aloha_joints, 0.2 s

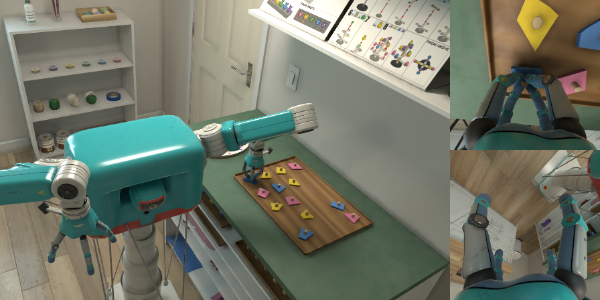R joints 115 78 -77 117 125 -98 -24, 341 -245 323, 0 0 -100, 0 100 0, 126, tips 0 -73 123, 72 0 123, 0 72 123, -72 0 123. L joints 110 75 120 138 100 47 -135, -29 522 32, -1 0 -100, 57 82 -1, 6, tips 0 9 122, 9 0 123, 0 -10 122, -10 0 123. Torso joints 446. Base. Camera 1044 -318 1094, -69 44 -57, 48 87 9
[1.926, 1.316, 2.088, 2.407, 1.740, 0.824, -2.354, 0.05, 0.000, 0.009, 0.122, 0.009, 0.000, 0.123, 0.000, -0.010, 0.122, -0.010, 0.000, 0.123, 2.008, 1.355, -1.340, 2.048, 2.188, -1.704, -0.410, 1.00, 0.000, -0.073, 0.123, 0.072, 0.000, 0.123, 0.000, 0.072, 0.123, -0.072, 0.000, 0.123, 0.446, 0.000, 0.000, 0.000]

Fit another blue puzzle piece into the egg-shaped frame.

[1.934, 1.288, 2.031, 2.419, 1.689, 0.861, -2.327, 0.00, 0.000, -0.002, 0.116, -0.009, 0.000, 0.112, 0.000, 0.006, 0.113, 0.008, 0.000, 0.113, 2.008, 1.355, -1.340, 2.048, 2.188, -1.704, -0.411, 1.00, 0.000, -0.073, 0.123, 0.072, 0.000, 0.123, 0.000, 0.072, 0.123, -0.072, 0.000, 0.123, 0.446, 0.000, 0.000, 0.000]
